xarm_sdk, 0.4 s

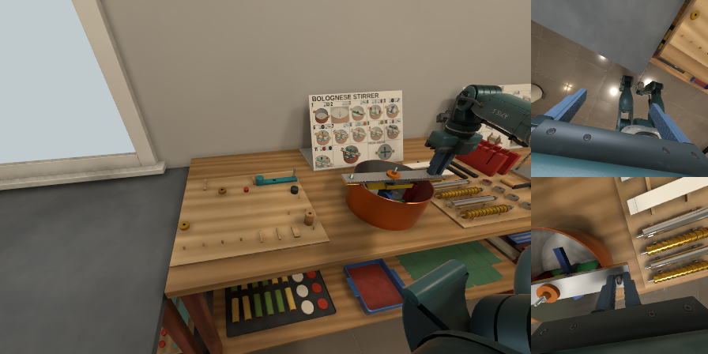R 366 -711 133, 0 1 -100, -33 -94 0, 15. L 291 248 310, 0 0 -100, 0 -100 0, 110. Base. Head -24 36. Camera 109 -35 479, 74 -33 -59, -41 -91 0
right.set_servo_cartesian([365.5, -711.0, 133.0, -179.7, 0.2, -19.2])
right.set_gripper_position(112)
left.set_servo_cartesian([290.6, 248.4, 310.3, 180.0, 0.0, 0.0])
left.set_gripper_position(850)
base.move(0.0, 0.0, 0.0)
head.move(-24.0, 36.1)

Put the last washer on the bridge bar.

right.set_servo_cartesian([365.4, -711.3, 137.0, -179.7, 0.2, -19.2])
right.set_gripper_position(192)
left.set_servo_cartesian([290.7, 248.3, 310.4, 180.0, 0.0, 0.0])
base.move(0.0, -0.1, 0.0)
head.move(-24.1, 36.1)
